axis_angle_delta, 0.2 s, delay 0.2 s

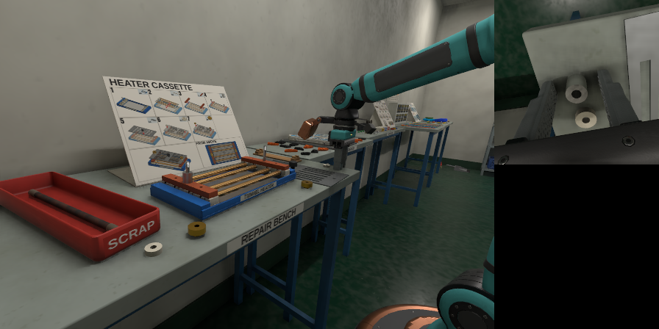R 482 56 15, -1 0 -100, -46 89 0, 44. Camera -136 673 217, 89 -39 -25, -40 -92 3

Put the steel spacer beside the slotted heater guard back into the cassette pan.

position: 0.0 0.1 0.0; rotation: -0.13 0.99 -0.05 0.1; gripper: 0.0
